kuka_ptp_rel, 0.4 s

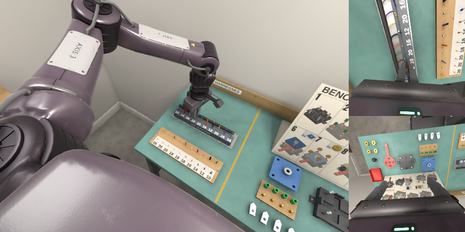R joints -25 140 23 98 -70 42 127, 482 -353 322, 0 0 -100, 0 100 0, 110. L joints 97 37 -118 90 -66 6 -142, 511 210 64, -1 0 -100, -97 25 1, 7. Torso joints 821. Base. Head 35 54. Camera 116 41 641, 47 33 -81, 57 -82 0

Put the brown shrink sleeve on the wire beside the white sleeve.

R: PTP_REL {A1 -0.07, A2 -0.04, A3 0.02, A4 0.06, A5 0.06, A6 -0.09, A7 0.08}
L: PTP_REL {A1 -0.86, A2 -0.38, A3 -0.52, A4 -0.75, A5 0.96, A6 -0.29, A7 -0.28}
L: GRIP(17.4)
